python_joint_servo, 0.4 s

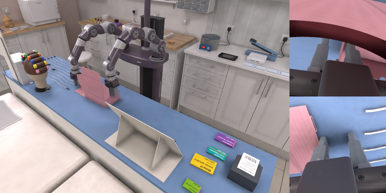R joints 14 52 24 67 -1 37 -12, 521 -302 13, -1 0 -100, -1 -100 0, 38. L joints -12 47 15 77 -9 43 18, 528 116 84, 1 11 -99, -1 -99 -11, 33. Torso joints 709. Base. Camera 1353 941 860, -68 -46 -57, -57 82 2
right.servo_j([0.237, 0.908, 0.427, 1.170, -0.010, 0.645, -0.215])
right.gripper.move(0.038)
left.servo_j([-0.205, 0.812, 0.265, 1.341, -0.162, 0.744, 0.312])
left.gripper.move(0.033)
torso.move(0.709)
base.move(0.000, 0.000, 0.000)

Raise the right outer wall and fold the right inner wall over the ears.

right.servo_j([0.217, 0.899, 0.429, 1.177, -0.011, 0.643, -0.195])
left.servo_j([-0.207, 0.831, 0.273, 1.335, -0.179, 0.731, 0.328])
left.gripper.move(0.034)
